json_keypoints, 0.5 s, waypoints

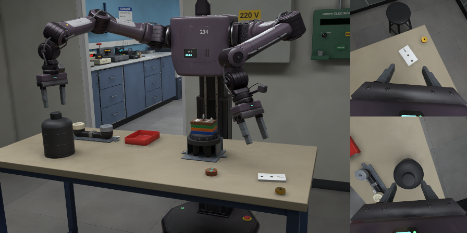R 584 -456 215, 1 0 -100, 94 -34 0, 65. L 560 351 129, 21 39 -90, 89 -46 0, 74. Base. Camera 1794 585 501, -90 -38 -23, -38 92 -3
{"right": {"points": [583.6, -456.6, 334.5, 544.1, -442.0, 214.3, 624.4, -471.0, 214.7]}, "left": {"points": [534.9, 304.3, 236.6, 601.4, 329.6, 129.1, 517.6, 373.1, 128.9]}, "base": [0.0, 0.0, 0.000]}

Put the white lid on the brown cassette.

{"right": {"points": [584.2, -457.5, 334.4, 544.6, -442.8, 214.2, 625.0, -471.7, 214.6]}, "left": {"points": [587.3, 342.9, 204.7, 629.7, 400.3, 97.3, 535.7, 391.3, 96.9]}, "base": [-0.3, -0.8, 0.000]}
